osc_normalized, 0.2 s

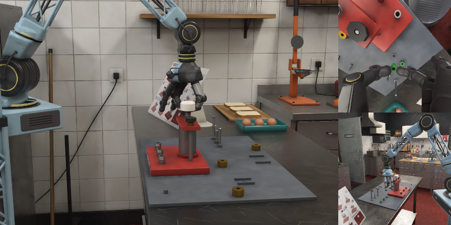R 548 -354 157, 1 -1 -100, -8 100 -1, 12, tips 0 -21 158, 30 102 173, 0 14 160, -30 101 174. Base. Camera -505 -1506 465, 63 75 -20, 77 -64 0

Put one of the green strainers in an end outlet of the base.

[-0.229, -0.010, 0.164, -0.001, 0.014, -0.062, 1.00, 0.000, 0.000, 0.000, 0.000, -0.024, 0.018, 0.000, 0.000, 0.000, 0.000, -0.008, -0.003, 0.000, 0.000, 0.000]
